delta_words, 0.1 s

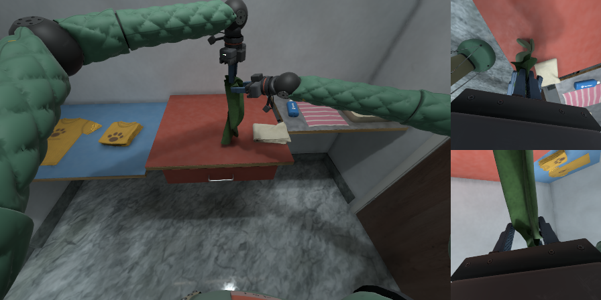R 51 334 695, -78 29 55, -58 -1 -82, 50. L 28 303 701, 0 100 0, 57 0 82, 5. Base. Head -3 45. Camera 810, 0 72 70, 100 0 0

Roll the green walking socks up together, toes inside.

R right 0 L left 1 tipaway 0 open 1 B500500500
